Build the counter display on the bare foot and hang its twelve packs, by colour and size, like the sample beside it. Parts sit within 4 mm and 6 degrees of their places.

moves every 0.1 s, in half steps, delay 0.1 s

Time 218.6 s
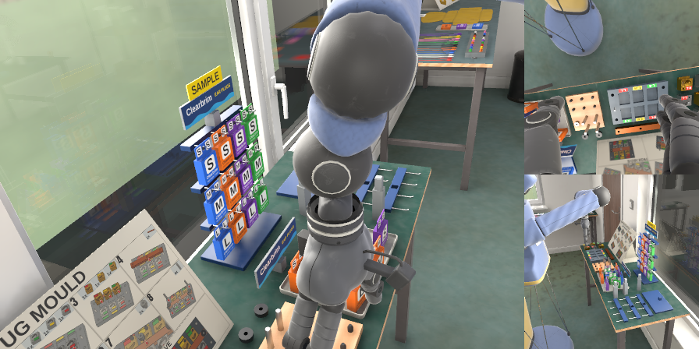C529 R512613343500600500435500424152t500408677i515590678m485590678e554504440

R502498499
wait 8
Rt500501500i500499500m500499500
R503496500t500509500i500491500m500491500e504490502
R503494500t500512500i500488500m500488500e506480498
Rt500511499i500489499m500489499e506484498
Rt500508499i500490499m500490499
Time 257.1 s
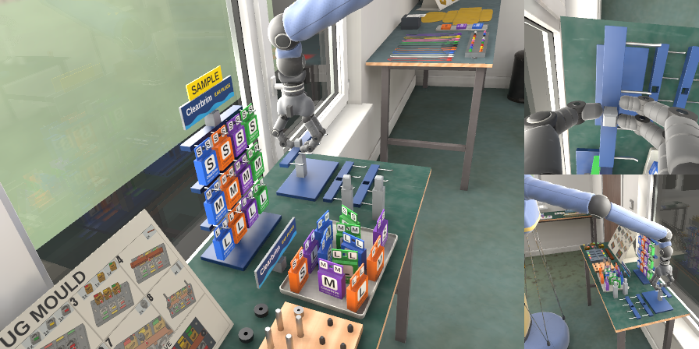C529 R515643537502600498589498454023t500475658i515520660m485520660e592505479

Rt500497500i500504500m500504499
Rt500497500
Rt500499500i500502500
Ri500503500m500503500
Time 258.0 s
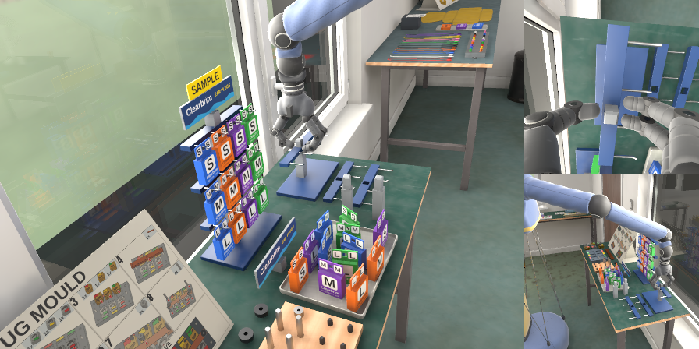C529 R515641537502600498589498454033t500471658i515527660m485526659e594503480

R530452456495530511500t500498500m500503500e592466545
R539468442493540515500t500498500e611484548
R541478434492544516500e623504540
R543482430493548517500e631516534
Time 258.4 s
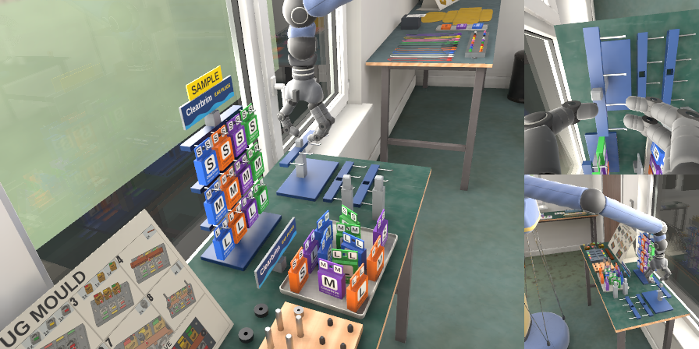C529 R520631529493600496578503438039t500468658i515530660m485530660e614493491

R545488423491552519500e635520526
R550492415489556523500
R552498411490558524500
R555502409489560523500
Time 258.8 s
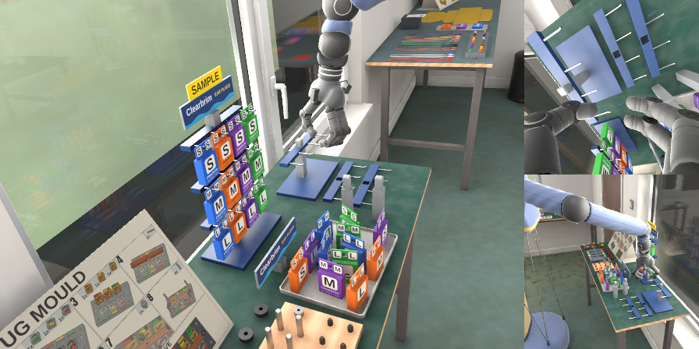C529 R529628513478597497548509413040t500468658i515531660m485530660e645496498

R555508409488560524500
R553512410490560524500e609532490
R552518411490560524500e594532486
R549524410490558524500e580534484
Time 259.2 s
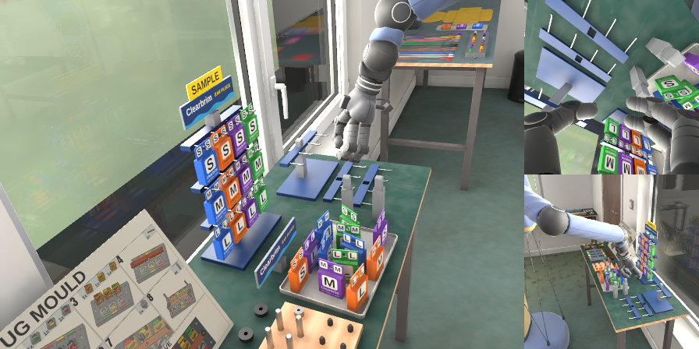C529 R541629494462592506503508400040t500468658i515531660m485530660e671502498

R534532431491546519500
R511540460494530512500
R497532482497514507500
R497514492
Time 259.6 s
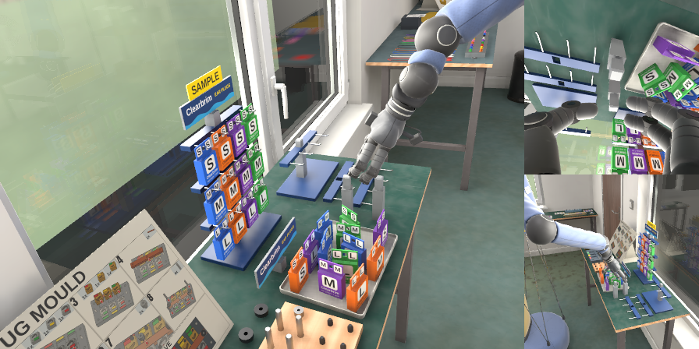C529 R547636481453587516468500405040t500468658i515531660m485530660e681510495

hold
hold
hold
hold
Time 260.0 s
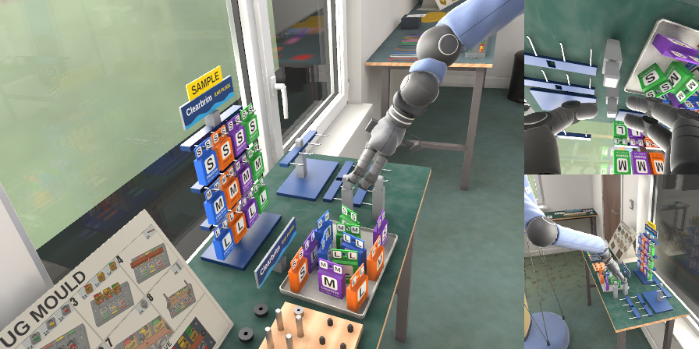C529 R547638480453587516467500406040t500468658i515531660m485530660e681511495

hold
hold
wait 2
R499498498
hold
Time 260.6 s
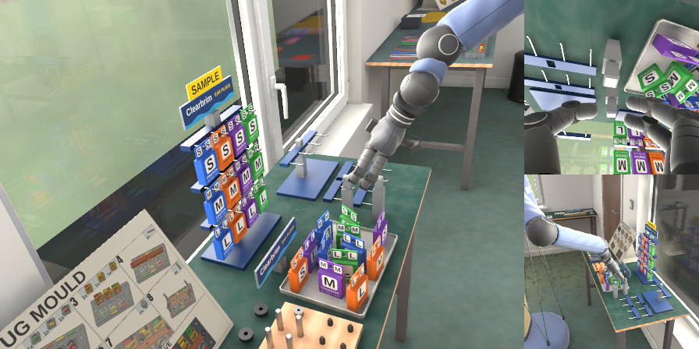C529 R547638480453587516467500406040t500468658i515531660m485530660e681511495

hold
R498500497
R490518500
R481536501500498500500
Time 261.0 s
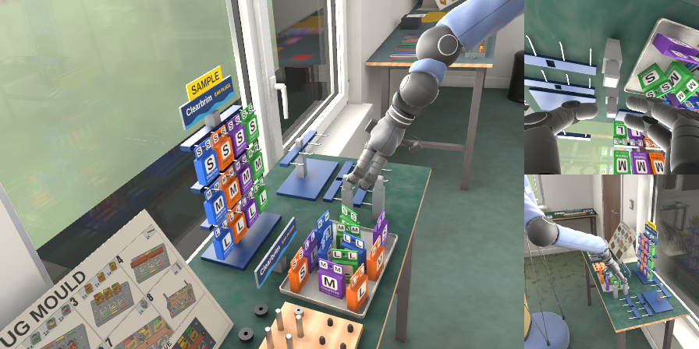C529 R546639480453587516467500406040t500468658i515531660m485530660e680511495

R478544504
R478540504e469522498
R481534504e472518498
R482526503e473518497
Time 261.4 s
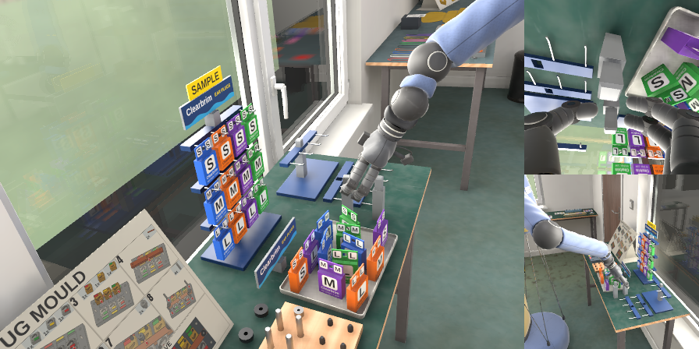C529 R542648482453587516468499405040t500468658i515531660m485530660e674516494

R491516501
hold
hold
R500496497t500506500i500496500m500496500
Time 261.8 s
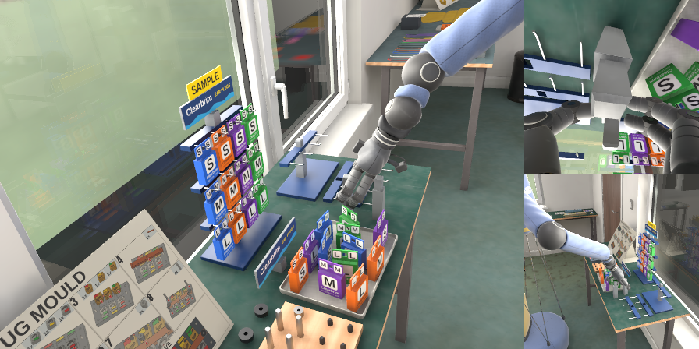C529 R540652482453587516468499405040t500468658i515531660m485530660e671519494

Ri500495500m500495500
Ri500495500m500495500
Rt500503500i500495500m500495500
Ri500495500m500495500
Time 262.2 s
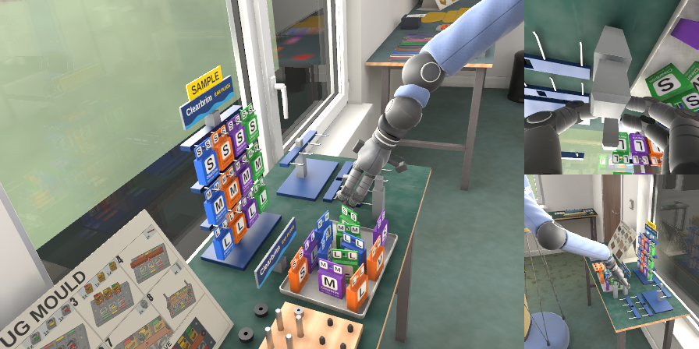C529 R539652482452587516468500405030t500473658i515527660m485526660e671519494

Rt500502500i500495500m500495500
Rt500503500i500495500m500495500
Rt500499500i500495500m500499500
Rt500500499i500499499m500499499
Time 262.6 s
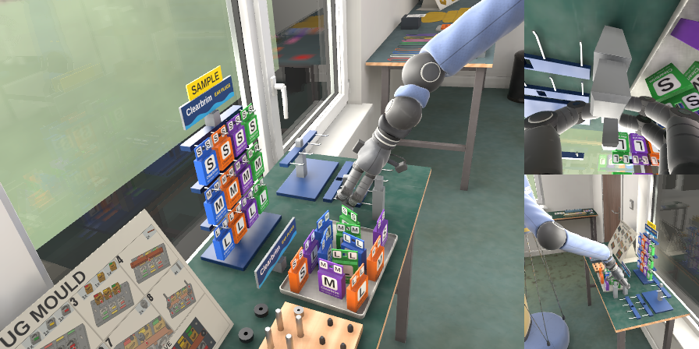C529 R539652482452587516468500405023t500475659i515521660m485521660e671519494

Rt500504497i500498498m500497498
Rt500508496i500496497m500494497
Rt500508497i500495498
R500492497t500508497i500493498m500493498
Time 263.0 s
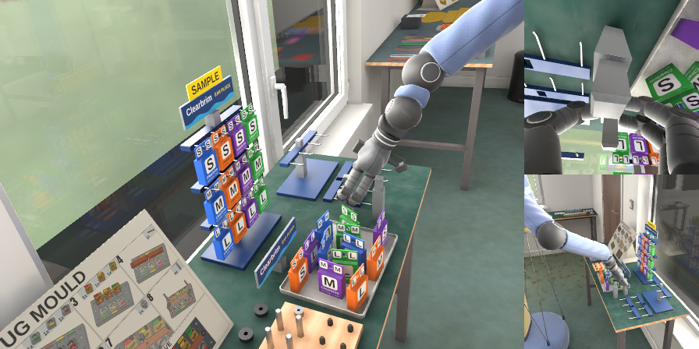C529 R539652482452587516468500405022t500476658i515520659m485520659e671519494

R500476497
R500460497
R500456497i500493497m500493497
R500462497
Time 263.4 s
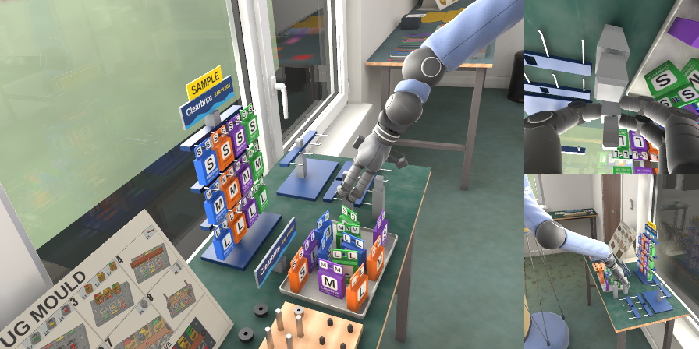C529 R540648482452587516468500405021t500476658i515520660m485520660e672517494

R499476498
hold
hold
hold
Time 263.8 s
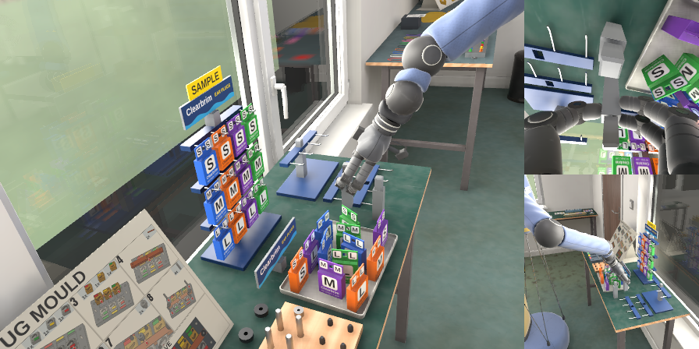C529 R539643482452587516468500405021t500476658i515520660m485520660e673515495

R490474520
R478452545500502500500
R470438564500504500500e486470508
R464434570500506500500e481470508
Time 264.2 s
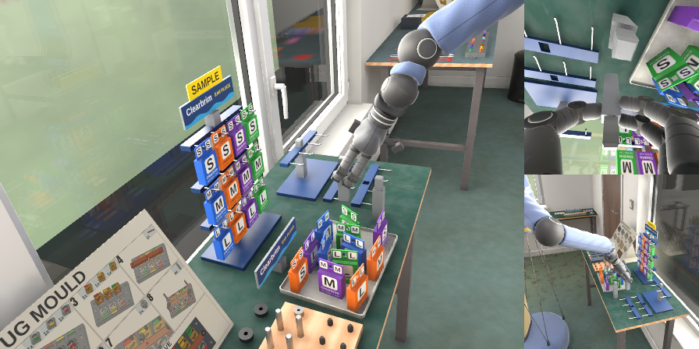C529 R537639487452586516467499406021t500476658i515520660m485520660e673513495

R462434574500506500500e479472508
R461440575500506500500e473476507
R460442578500504500500
R460444578500504500500
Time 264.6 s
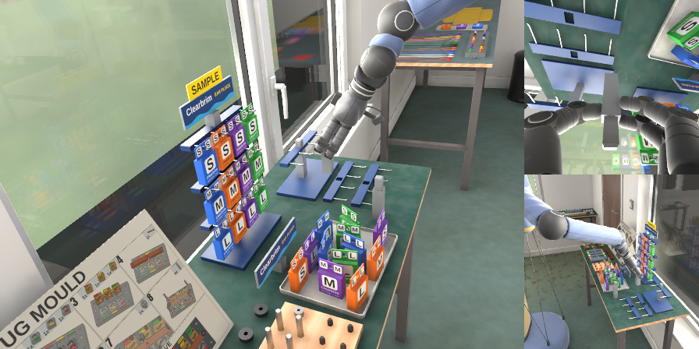C529 R529626504453586517463499407021t500476658i515520660m485520660e669506497

R460448581500506500500
R458454582502506499500
R458460585502506499500e445486503
R458468582500506500500
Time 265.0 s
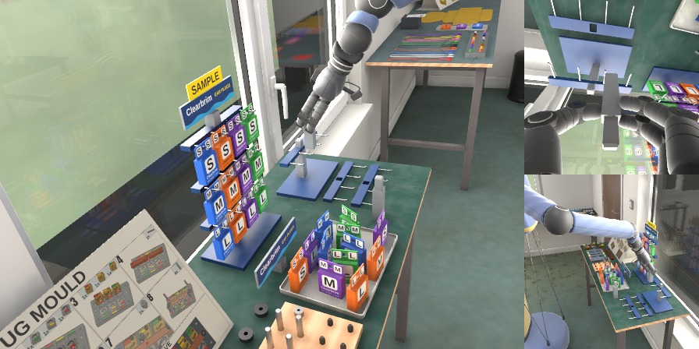C529 R520616522454587519460498408021t500476658i515520660m485520660e662503498

R469488559
R482506533
R495508514503502500500
hold
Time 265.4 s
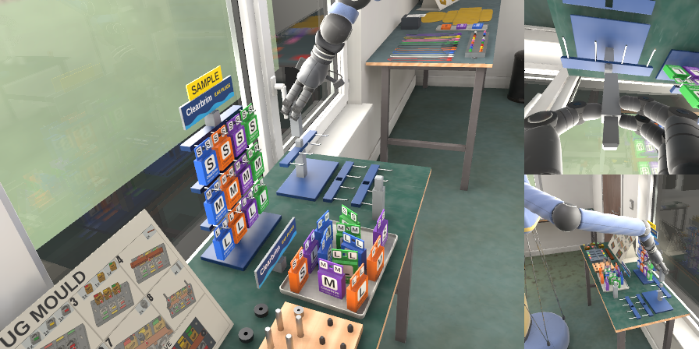C529 R512613536454587519458498409021t500476658i515520660m485520660e653502498

hold
hold
hold
hold
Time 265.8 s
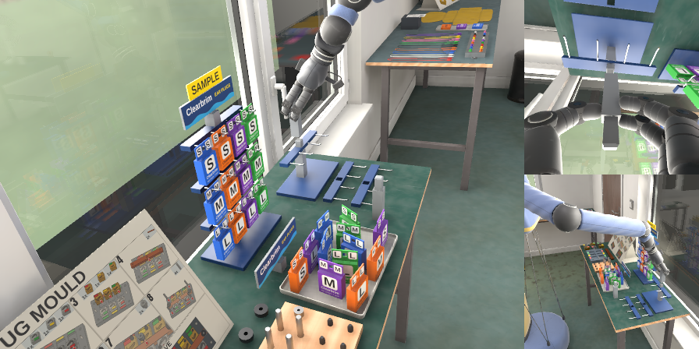C529 R512614537454587520457498410021t500476658i515520660m485520660e653502498

hold
R500496497
R500496497
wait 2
R500500497
R503506498498502501500
R503508498
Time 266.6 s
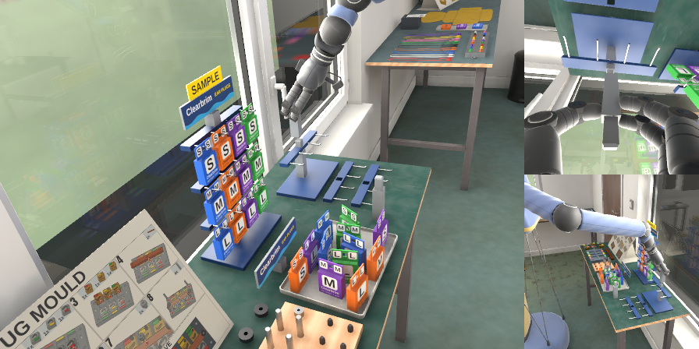C529 R512614537454587520457498410021t500476658i515520660m485520660e652502498

R503506498
R503506498500502500500
R505508496
R502508496498502501500
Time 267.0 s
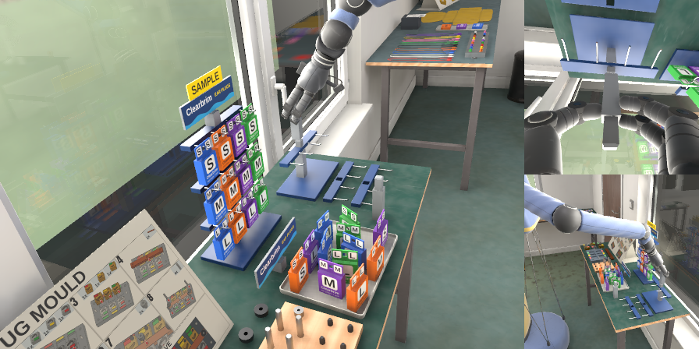C529 R513617537454587520456497410021t500476658i515520660m485520660e653503497

R503506498
R503506498
R503506498
R500506497500502500500
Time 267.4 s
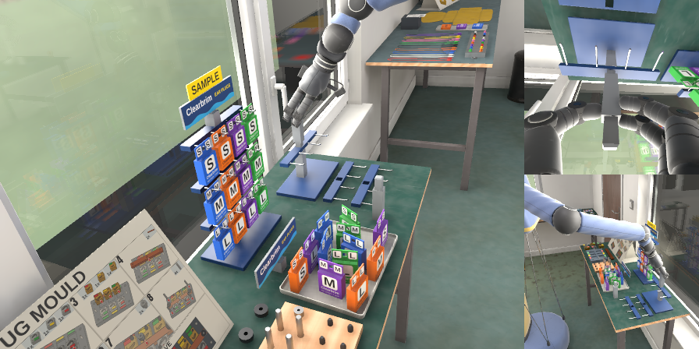C529 R514619537454587520455496411021t500476658i515520660m485520660e653505497

R500506497
R500508497
R500508497t500507498i500493496
R500508497
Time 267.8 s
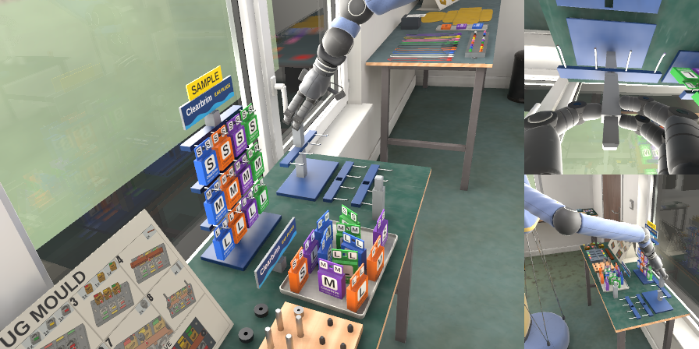C529 R514622537454587520454496411021t500476658i515520660m485520660e652506497

R502508496
R502504496
R500496497
hold
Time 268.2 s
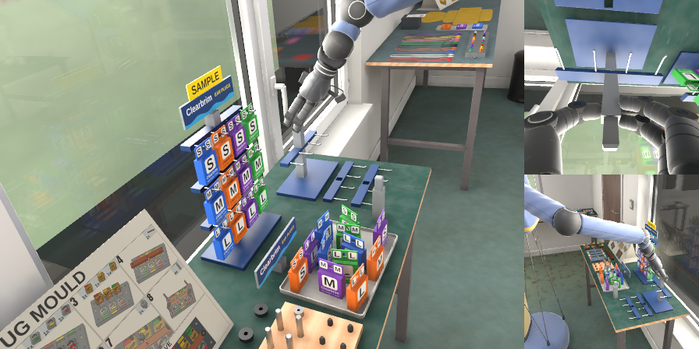C529 R514623537454586520454496411021t500476658i515520659m485520660e652507497

R499496498
hold
hold
hold
Rt500504498i500496498m500496498
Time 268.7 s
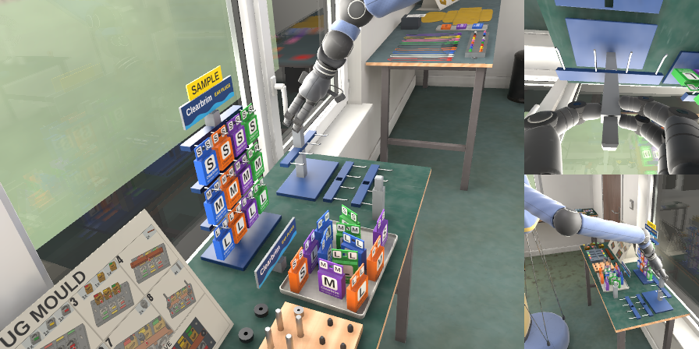C529 R514623537454587520454496411021t500476658i515519659m485519660e652507497

Rt500501500i500499500m500499500
Rt500499500i500501500m500501500
Rt500498500i500502500m500503500
Rt500496500i500504500m500504500
Rt500496501i500504500m500504500
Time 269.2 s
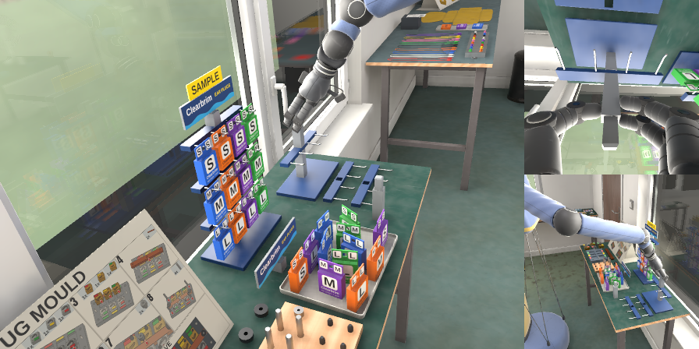C529 R513623537454587520454496411024t500474658i515521660m485521660e652507497

Rt500497500i500504500m500504500
Rt500499500i500503500
Rm500502500
hold
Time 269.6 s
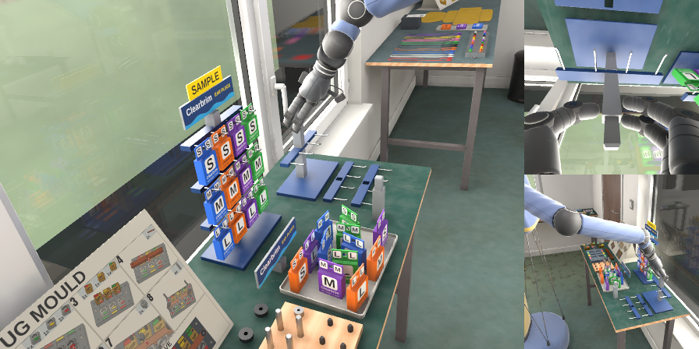C529 R513623537454587520454496411032t500471659i515526660m485526660e652507497

R508484494t500496500i500505500m500505500
R523456488i500505500m500505500
R539442482502494499500t500499500i500501500m500501500
R551460475503478493500t500502500
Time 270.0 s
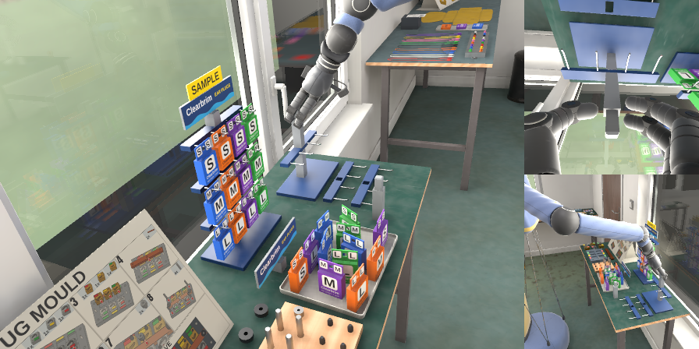C529 R517618536454586520455497411040t500468658i515530660m485530660e656505497

R554492473505462486500
R553526474506450481500
R550546474506442478500e488490501
R551552475506440478500e477492502
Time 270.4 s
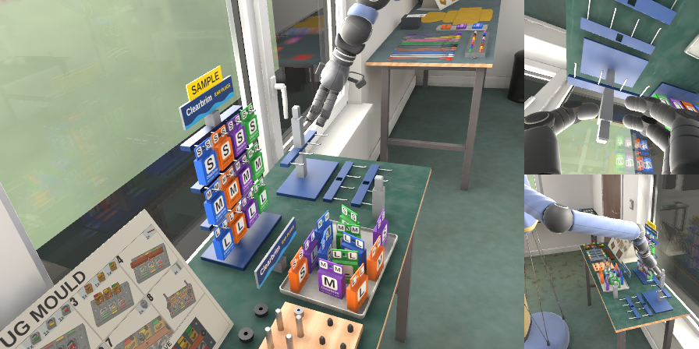C529 R529619530459591510484504401036t500470658i515528660m485529660e663500498

R551550475506442478500e471494501
R553550474506442478500
R551548475508442480500
R552550473508442480500
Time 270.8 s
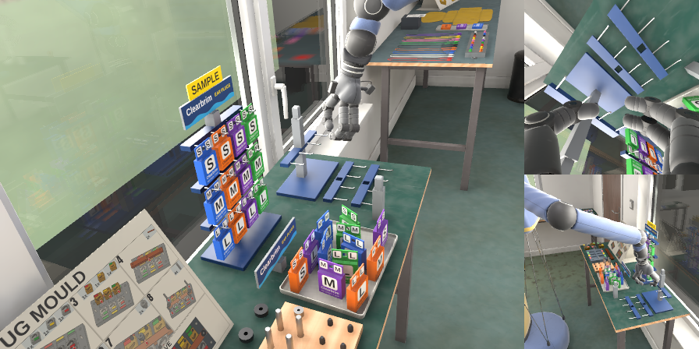C529 R540631526471596499529508405036t500470658i515528660m485529660e659498499

R552552473508442477500
R550552474508440477500
R549550472508440477500
R549550472509442479500e448502496
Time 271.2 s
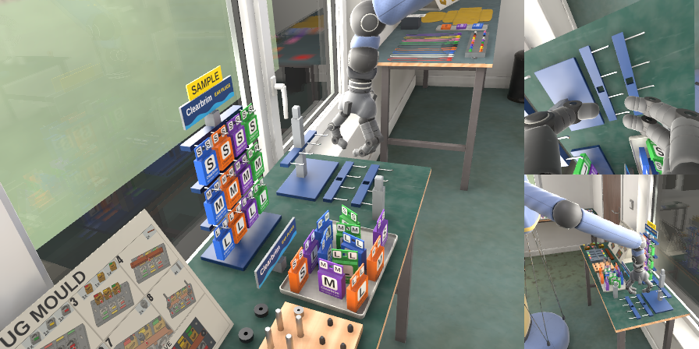C529 R552643520488599496569505428036t500470658i515528660m485529660e652498498

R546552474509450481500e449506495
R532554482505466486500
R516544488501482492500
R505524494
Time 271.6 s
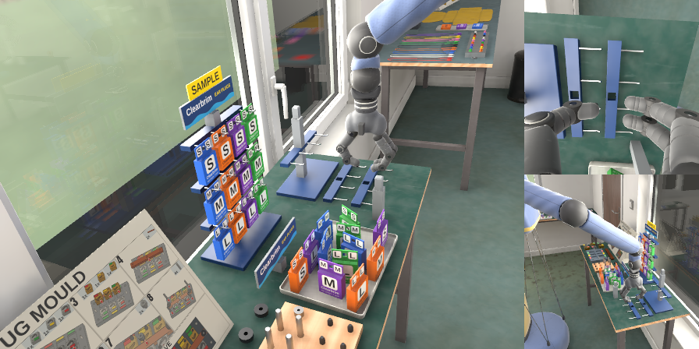C529 R561655516501600498589498454036t500470658i515528660m485529660e643499497

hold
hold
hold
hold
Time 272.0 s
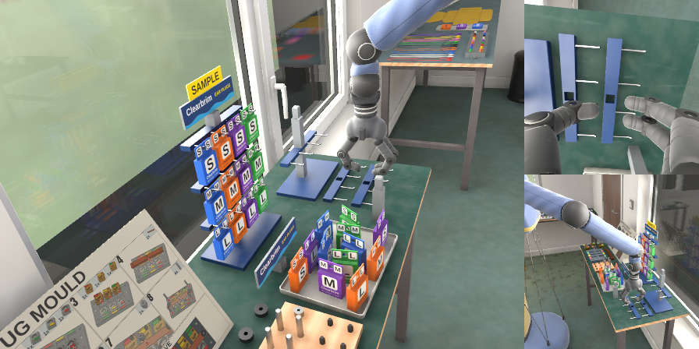C529 R561657516502600498589497455036t500470658i515528660m485529660e641501497

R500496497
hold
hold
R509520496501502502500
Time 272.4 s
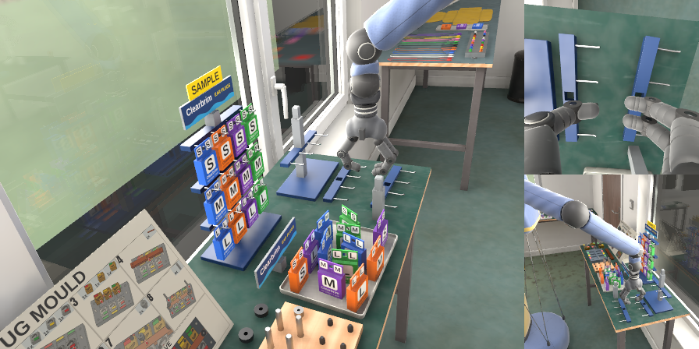C529 R561657516502600498589497455036t500470658i515528660m485529660e641501497

R518544494501504502500
R516552495
R506542498
R501524494
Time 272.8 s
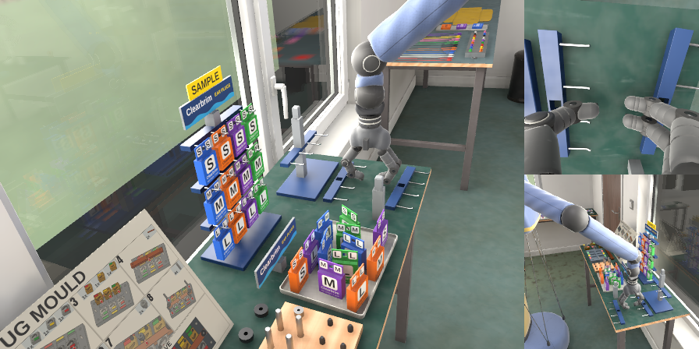C529 R563666516502600499588498453036t500470658i515528660m485529660e641506496

R499504496502500499500
hold
hold
hold
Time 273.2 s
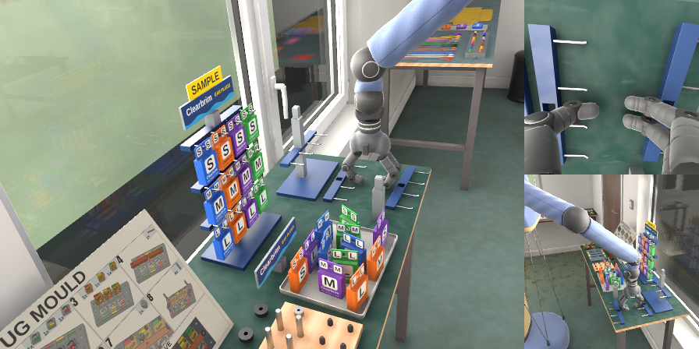C529 R563668516502600499588498453036t500470658i515528660m485529660e640508495

hold
R500498497
R500500497
R500502497
R500502497
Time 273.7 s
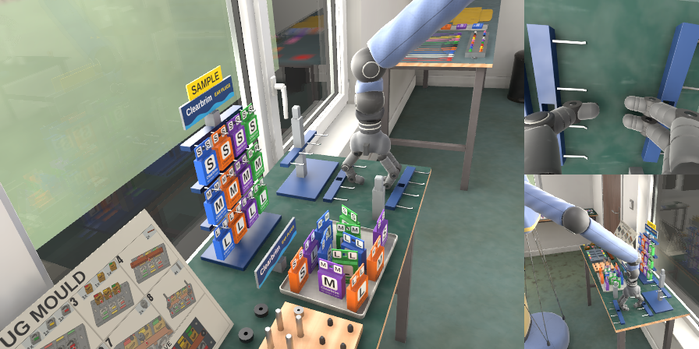C529 R563669516502600499588498453036t500470658i515528660m485529660e640508495

R500502497t500504500i500495500m500495500
hold
Ri500495500m500495500
Rt500503500i500495500m500495500
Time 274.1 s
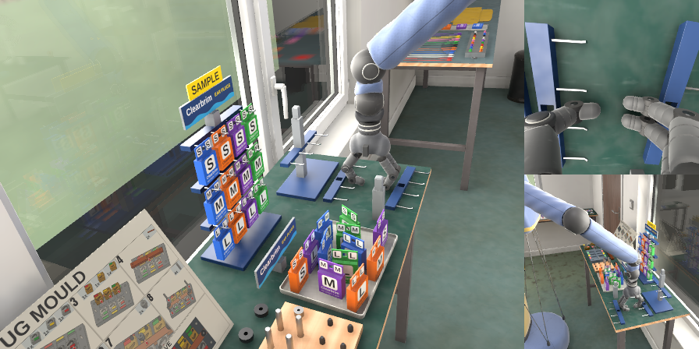C529 R563670516502600499588498453030t500473658i515525660m485525660e639509495

Ri500495500m500495500
Rt500503500i500495500m500495500
Rt500503500i500495500m500495500
Rt500504500i500495500m500495500
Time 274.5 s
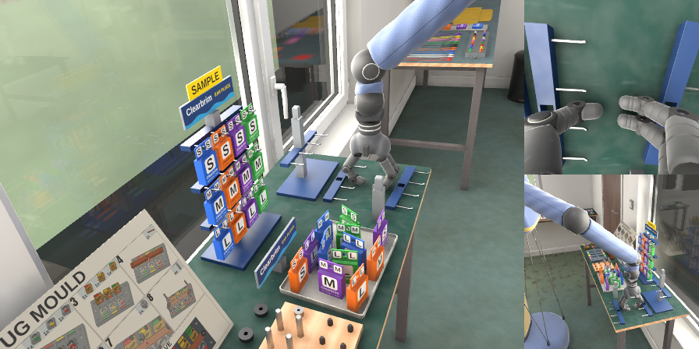C529 R563670516502600499588498453021t500475658i515519660m485520660e639509495

Rt500504500i500495500m500495500
Rt500504500i500495500m500495500
Rt500504500i500495500m500495500
Rt500504500i500495500m500495500
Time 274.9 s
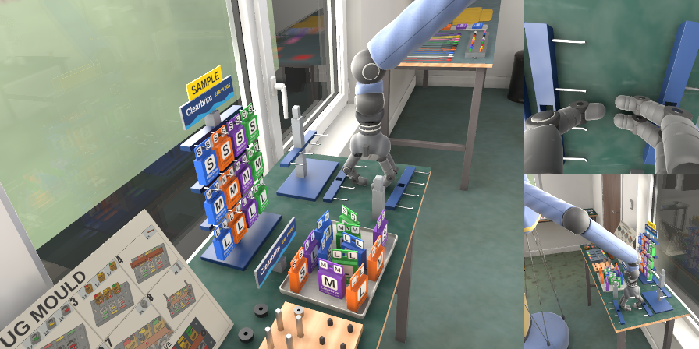C529 R563670516502600499588498453011t500480658i515514660m485514660e639509495

R500498497t500504500i500495500m500495500
R500500497t500504500i500496500m500496500
Rt500504500m500497500
R500502497t500504500
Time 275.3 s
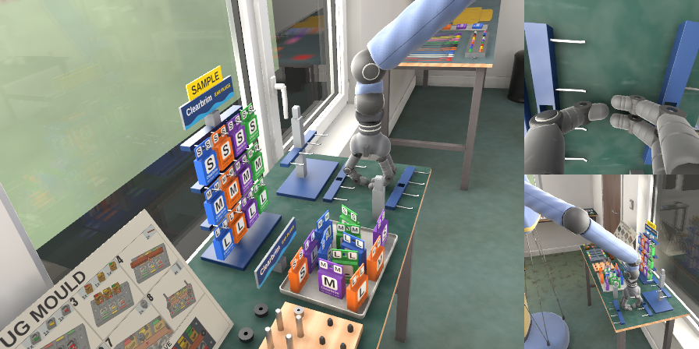C529 R563670516502600499588498453001t500485658i515508660m485508660e639509495

Rt500504500
Rt500504501
Rt500499500
Rt500503498i500496498m500496498
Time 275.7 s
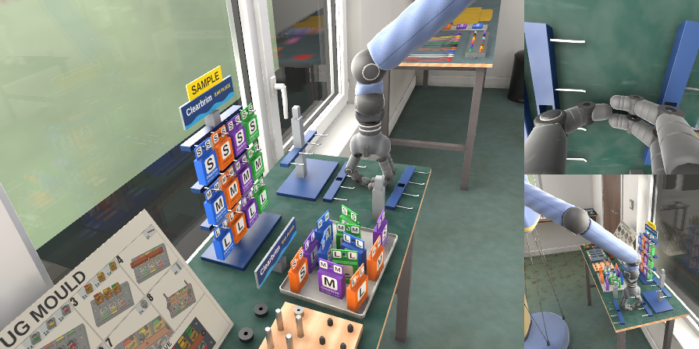C529 R563670516502600499588498453000t500490658i515507659m485507660e639509495

Rt500507495i500493496m500493496
Rt500510494i500491495m500491495
hold
Rt500508496
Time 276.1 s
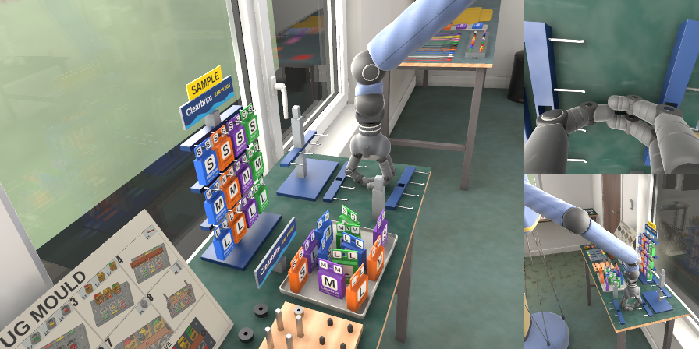C529 R563670516502600499589498454000t500493655i515503657m485503657e639510495

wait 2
R502464499t500505497i500497498m500497498
R505432496t500494500i500508501m500508501
R525422490500502500500t500485502i500521502m500521502
R552434480500506500500t500480505i500519502m500519502
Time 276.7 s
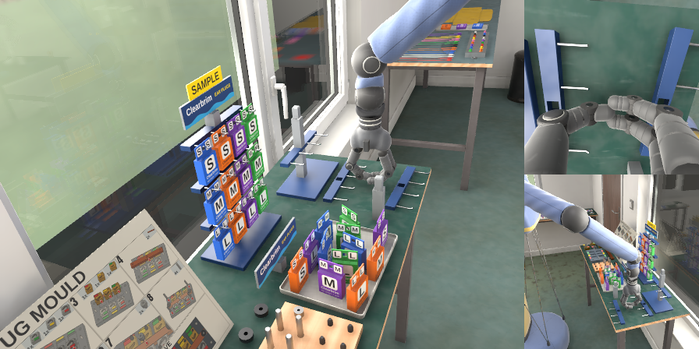C529 R564664516502600499588498453000t500492656i515505658m485505658e643505496

R576456472498508501500t500482504i500517502m500517502
R588478468497508500500i500510501m500510501
R568502475499506498500e550496501
R539516482499504498500
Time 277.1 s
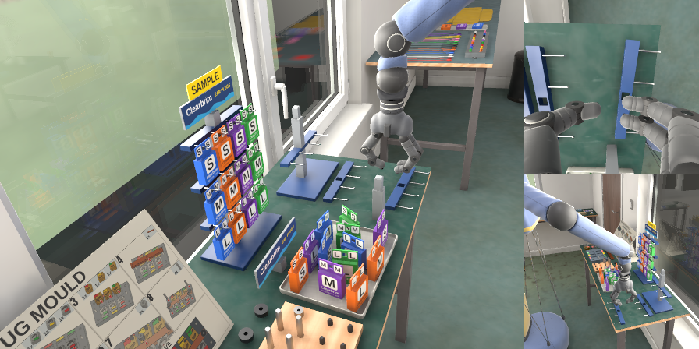C529 R579654510501600499586498449032t500471660i515526660m485526660e661499498

R515514489t500500499
hold
Rt500500499
hold
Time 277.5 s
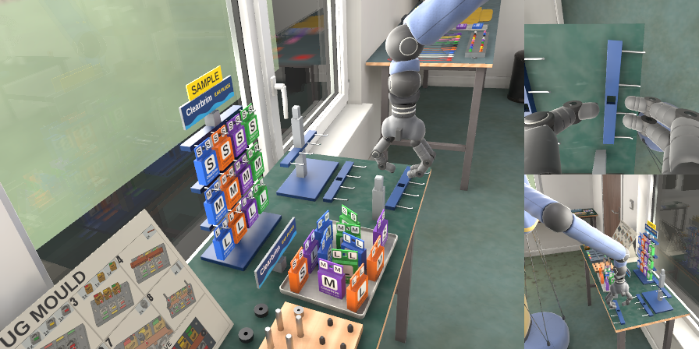C529 R584657509502600498585497447036t500470659i515529660m485529660e664499498

hold
hold
hold
R500522497
